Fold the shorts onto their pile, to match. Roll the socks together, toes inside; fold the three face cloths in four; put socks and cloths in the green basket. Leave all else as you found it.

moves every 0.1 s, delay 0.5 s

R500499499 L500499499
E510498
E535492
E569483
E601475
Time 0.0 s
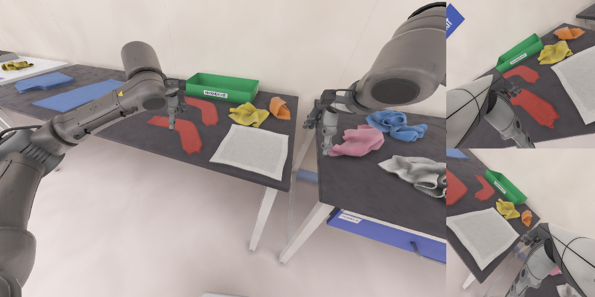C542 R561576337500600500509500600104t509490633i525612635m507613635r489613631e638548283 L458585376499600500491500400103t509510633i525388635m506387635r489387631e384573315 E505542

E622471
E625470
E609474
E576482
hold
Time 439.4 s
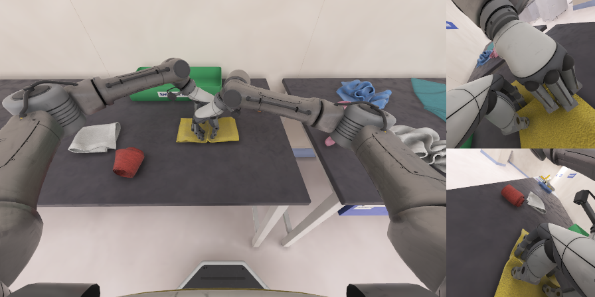C549 R482620363500600500400500500021t515528635i525565636m507566635r489563632e584575326 L482620386501600501400501500019t515469634i525433636m507435635r489437631e400562323 E500549

Ri499492499m500493499 L498503500t503476493i497513495m499506497
Rr500495499 Lt505460484i495520490m499510494
Ri499498499m500494499 Lt506454477i495525487m499513493
Rm500494499 Lt506458478i497525487r500502499
Rt501507499i499498499m500498499 L500503500t505459479
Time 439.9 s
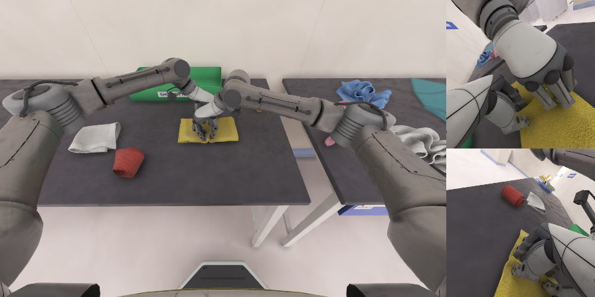C549 R481619363500600500400500500014t515530635i526559636m507561636r489557632e584575326 L482619386501600501400501500014t515470635i526440637m507439636r489444632e400562323 E500549

R502503499t503524494i497488496m499494497 L500503499t505459478i497525487m499511495r500503499
Rt505539485i495479491m499490494 Lt506458478i495525488r500504498
R501504499t506548478i493474487m499486493 Lt506458478m499512495r500505498
R501504499t506545478i493474486m499486492r501491496 Lt506458478
Rt506544478 L500504499t506457478i495525488
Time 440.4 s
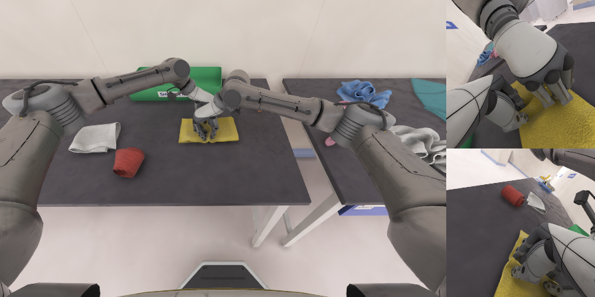C549 R481619363499600500400499500012t515527635i525556636m507556636r488554633e584575326 L482620386500600500400500500004t516462634i524441635m506442634r488443633e401561323 E500549

Rt506545478i492474486m496486493 Lt506457477m500512494r501505499
Rt506545478 L500503500t506456477i495525487
R500504499t506545478 Lt506456477i495525487
Rt506545478m499485492 Lt506456477
Rt506546478 Lt506456477m501512494r500510495
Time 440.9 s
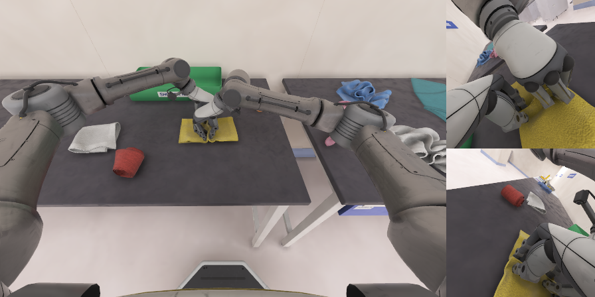C549 R481619363499600500400499500005t516533634i526554636m509555635r489554633e584575326 L482620386500600500400500500004t516463634i525443636m505442634r488444633e400561323 E500549

Rt506546478 L500503500t506456477
R500504498t506546478 Lt506456477
Rt506546478m496485493 Lt506455477i494526487
Rt506546478 L500503499t506455477
Rt506546478 Lt506455477
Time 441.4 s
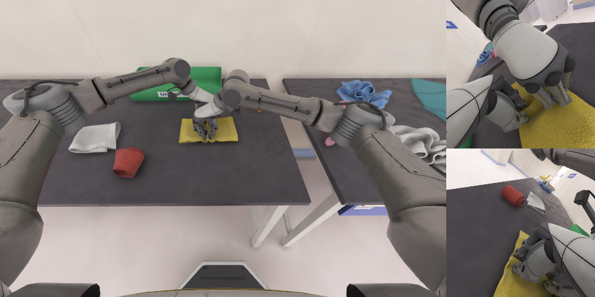C549 R481619363500600500400500500005t516533634i525553635m507555635r489552632e584575326 L482619386500600500400500500004t516463634i525443636m505443634r489445633e401561323 E500549

R500504499t506546477m498485492 L500503500t506454477m497512495
Rt506547478 L500503500t506454477
R499504499t506547478 Lt506454476i494526487m498513494
Rt506547477 L500503500t507454476
Rt506547477 Lt507454476
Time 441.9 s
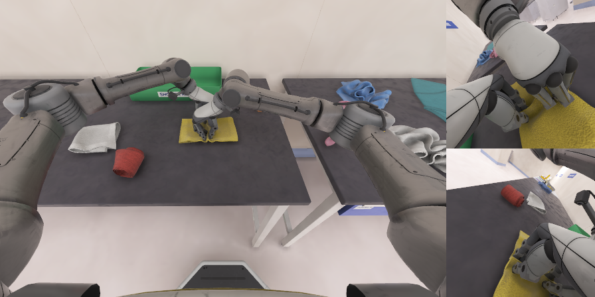C549 R481619363500600500400500500005t516533634i525553635m507554636r489552632e584575326 L483619386500600500400500500003t516464634i525444636m508443634r488447632e401561323 E500549

Rt507547477 Lt507453476i494526487
Rt507547477 L500503500t507453476
Rt507547477 Lt507453476
Rt506547477 Lt507453476
Rt506547477 Lt507453475i493526486m500513493
Rt507547477 Lt507453475
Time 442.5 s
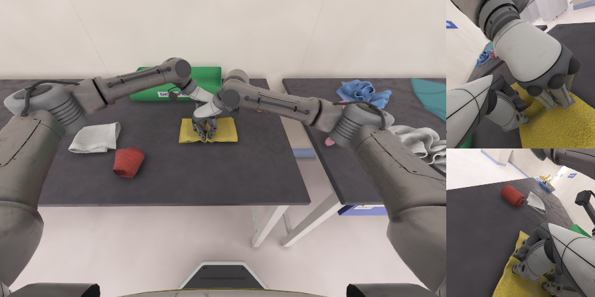C549 R481619363500600500400500500004t516533635i525553635m506554636r489551632e584574326 L483619386500600500400500500003t516464635i525445636m506444635r488448632e401561323 E500549

Rt507547477 Lt507453475
Rt506547477 Lt507452475m496512494
Rt506547477 Lt507452475
Rt506547477 Lt507452475
Rt507547477 Lt507452475m498513493
Rt506547477 Lt507452475
R499501499t506547477 L499499500t507452475
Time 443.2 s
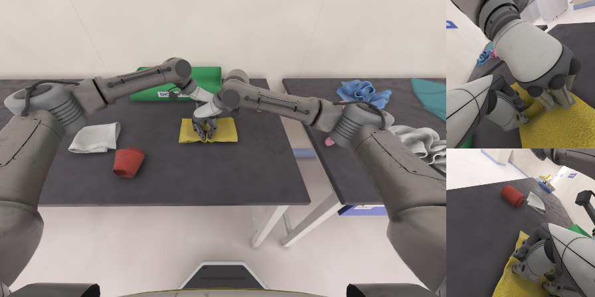C549 R481619363500600500400500500004t516533635i525553635m506554636r489551632e583574326 L483619386500600500400500500003t516464635i525445636m509445635r488447632e401561323 E500549

R499491499t506547477 L499489500t507452475m503512494
R499478499t506547477 L499477500t507452475
R498464499500500500500t506547477m499484491 L498463499500500500500t507452475
R496457498t506547477 L495456498t507452475
R491456498t506547477 L491454499t507452475e497477500
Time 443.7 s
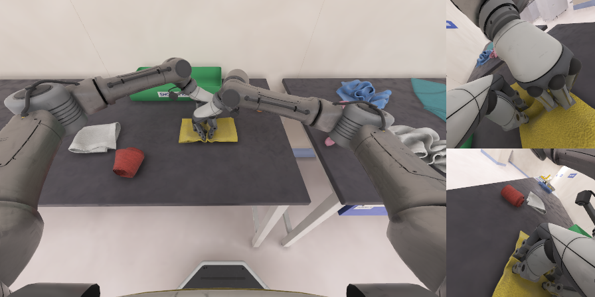C549 R481619363500600500400500500004t516533635i525553635m506554636r489551632e584574326 L483619386500600500400500500003t516464635i526445636m502445634r488449631e401561323 E500549

R487459499t506547477 L486459499t507452475e496478499
R481464499t506547477 L482463500t507452475e495481498
R480470499t506547477 L479469500t507452475
R481477499t506547477 L481476499t507452475
R487484499t506547477 L485483499t507452475
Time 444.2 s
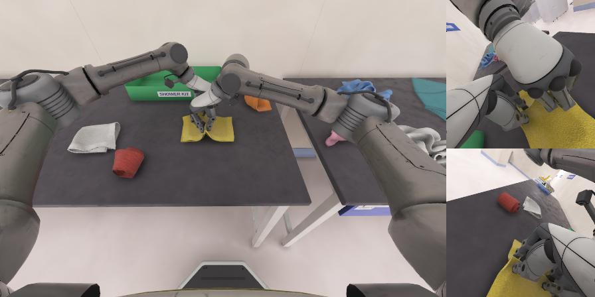C549 R479607363500600500400500500004t516533635i525553635m506555636r489551632e583567327 L482606386500600500400500500003t516464635i526445636m502445634r488450631e400555322 E500549

R494492499t506547477 L493491499t507452475
R499497499t506547477 Lt507452475
Rt506547477 Lt507452475
Rt506547477 Lt507452475
Rt506547477 Lt507452475
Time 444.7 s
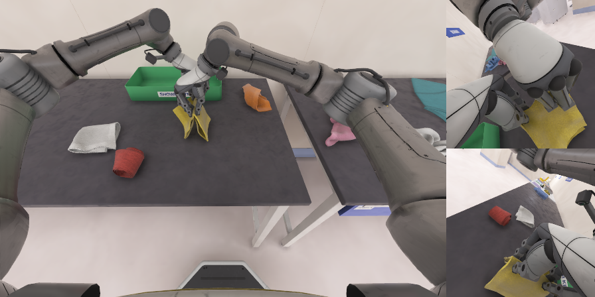C549 R472591363500600500400500500004t516533635i525553636m506555636r489551631e574557330 L474591386500600500400500500003t516464635i526445636m502445634r488450631e395546320 E500549

Rt506547477 Lt507452475
Rt506547477 Lt507452475
Rt506547477 Lt507452475
Rt506547477 Lt507452475
Rt506547477 Lt507452475
